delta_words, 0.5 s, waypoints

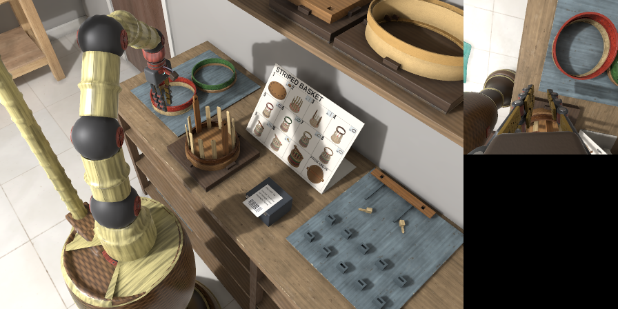R -288 1060 1154, 1 100 -1, 58 0 81, 30. Base. Camera 1223, -2 77 64, 100 3 0

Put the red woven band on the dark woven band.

R left 59 down 73 away 100 tipaway 1 B500500500
